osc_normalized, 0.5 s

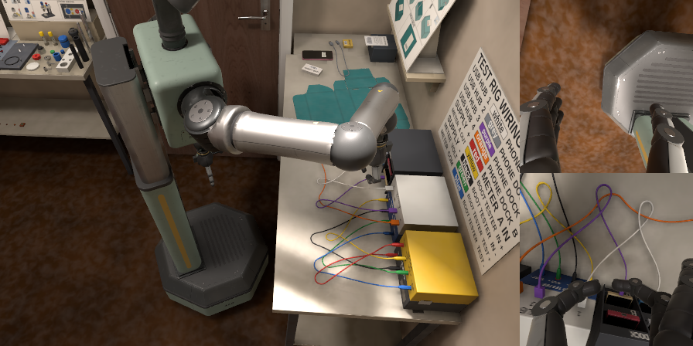R 517 -330 937, -1 -3 -100, 10 99 -3, 14, tips 0 -17 129, 23 102 129, 0 15 131, -23 102 129. L 97 255 470, 0 0 -100, 0 -100 0, 126, tips 0 76 145, 23 -74 147, 0 -74 147, -23 -74 147. Base. Camera -42 -901 1891, 21 58 -79, 93 -36 -2

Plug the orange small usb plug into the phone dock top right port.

[-0.152, 0.473, -0.003, 0.095, -0.058, 0.958, 0.78, 0.000, 0.000, 0.000, 0.000, 0.000, 0.000, 0.000, 0.000, 0.000, 0.000, 0.000, 0.000, 0.000, 0.000, 0.000, 0.000, 0.000, 0.000, -1.00, 0.000, 0.000, 0.000, 0.000, 0.000, 0.000, 0.000, 0.000, 0.000, 0.000, 0.000, 0.000, 0.000, 0.000, 0.000]
